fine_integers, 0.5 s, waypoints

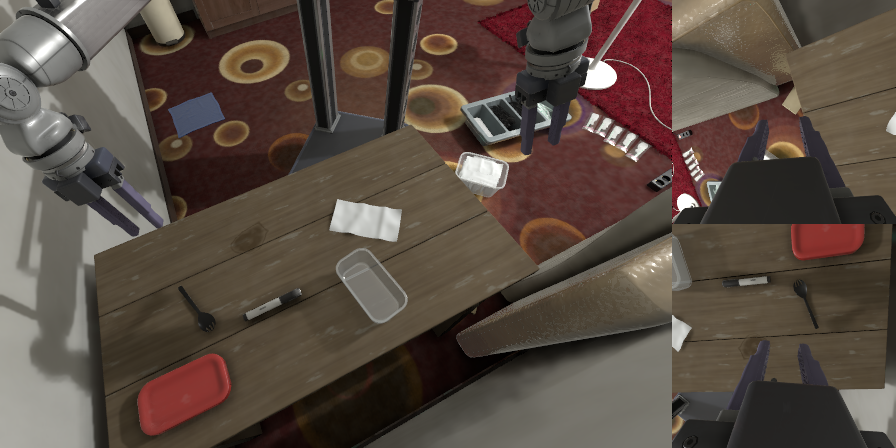R 871 -51 262, 7 19 -98, 57 -81 -11, 33. L 519 547 270, 6 32 -95, 52 -82 -24, 36. Camera 1003 370 696, -45 -22 -86, -33 94 -7
87133,-5101,26211,-28425,-8862,-1863,3263,51882,54733,26980,-27386,-7491,-2031,3563

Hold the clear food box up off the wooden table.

91835,-4731,26894,-25913,-13419,-3735,3263,66838,42038,28824,-25439,-11129,-6036,3563
